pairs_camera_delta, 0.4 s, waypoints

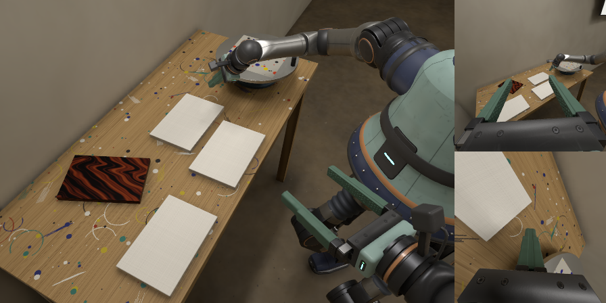R -52 -232 1169, -50 23 83, -23 -96 13, 0. L 127 53 507, -54 -53 66, 84 -39 37, 80. Camera 795, 1 -65 -76

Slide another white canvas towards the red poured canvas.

R: position x=-7 y=+36 z=+16 rotation rx=-0.6 ry=+0.4 rz=+0.2 grip=+1 | L: position x=+0 y=+0 z=+0
